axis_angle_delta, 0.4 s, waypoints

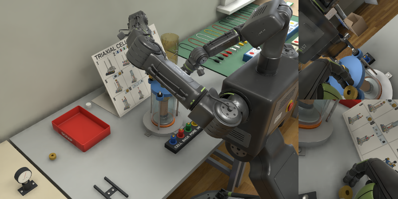R 462 -118 15, -1 0 -100, 64 77 0, 39, tips 15 20 124, 24 73 125, 6 73 125, -10 40 66, -21 39 59. L 447 77 227, 0 1 -100, 99 -11 0, 29, tips 15 -25 124, 23 -68 125, 6 -70 125, -10 -42 57, -22 -41 52. Base. Camera -288 909 965, 53 -59 -62, -74 -67 1

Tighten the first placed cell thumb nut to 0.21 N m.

right position: 0.1 0.0 0.0; gripper: 3.8; thumb: 0.0 0.0 -0.1; index: 0.0 0.0 0.0; middle: 0.0 0.0 0.0; ring: 0.0 0.0 -0.1; little: 0.0 0.0 0.0
left position: -0.1 0.0 0.2; rotation: 0.02 -0.01 1.00 47.7; gripper: 2.9; thumb: 0.0 0.0 0.0; index: 0.1 -0.2 0.0; middle: 0.0 0.0 0.0; ring: 0.0 0.2 0.6; little: 0.2 0.2 0.6
base: -0.1 0.0 0.0
